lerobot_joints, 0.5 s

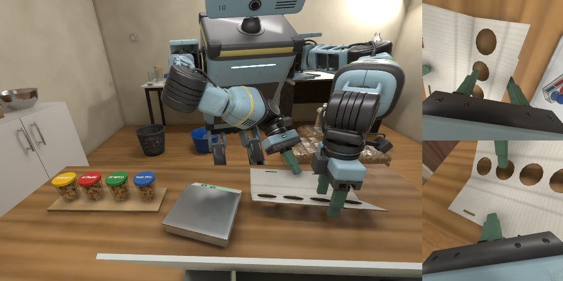R joints 118 8 -116 119 -154 82 -68, 453 42 18, 70 22 -68, 28 -96 -1, 0. L joints 122 3 -104 57 -81 79 -57, 614 18 48, 1 -1 -100, 94 -33 1, 61. Torso joints 358. Base. Camera 912 -284 377, -89 13 -44, 17 98 -5
{"right_j1.pos": 117.5, "right_j2.pos": 7.7, "right_j3.pos": -116.2, "right_j4.pos": 119.5, "right_j5.pos": -153.7, "right_j6.pos": 81.5, "right_j7.pos": -67.6, "right_grip.pos": 0, "left_j1.pos": 121.7, "left_j2.pos": 3.3, "left_j3.pos": -103.8, "left_j4.pos": 56.7, "left_j5.pos": -81.4, "left_j6.pos": 78.7, "left_j7.pos": -56.6, "left_grip.pos": 56, "t1.pos": 358.0, "forward.pos": 0.0, "left.pos": 0.0, "turn_left.pos": 0.0}

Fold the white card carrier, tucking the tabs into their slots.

{"right_j1.pos": 116.3, "right_j2.pos": 7.7, "right_j3.pos": -117.4, "right_j4.pos": 117.4, "right_j5.pos": -152.4, "right_j6.pos": 79.0, "right_j7.pos": -68.6, "right_grip.pos": 0, "left_j1.pos": 127.4, "left_j2.pos": 11.5, "left_j3.pos": -103.2, "left_j4.pos": 75.1, "left_j5.pos": -80.0, "left_j6.pos": 80.3, "left_j7.pos": -47.3, "left_grip.pos": 54, "t1.pos": 357.0, "forward.pos": -0.1, "left.pos": 0.0, "turn_left.pos": 0.0}
